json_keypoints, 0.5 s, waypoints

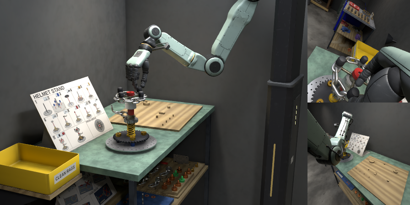R 448 440 276, -4 5 -100, 17 98 5, 14, tips 19 33 149, 21 80 150, 8 53 90, -14 49 79. Camera -607 2163 763, 48 -84 -27, -87 -49 0
{"arm": {"points": [452.7, 434.1, 396.0, 445.4, 423.7, 275.5, 451.3, 457.0, 277.0], "thumb": [19.2, 33.2, 148.7], "index": [20.6, 79.6, 149.8], "middle": [8.1, 52.7, 89.8], "ring": [-13.8, 48.6, 79.3]}}

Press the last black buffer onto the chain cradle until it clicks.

{"arm": {"points": [452.7, 434.2, 388.5, 445.7, 424.7, 268.0, 451.4, 456.5, 269.5], "thumb": [19.2, 36.2, 148.7], "index": [20.3, 79.1, 150.4], "middle": [8.1, 52.4, 89.6], "ring": [-13.8, 48.3, 78.9]}}
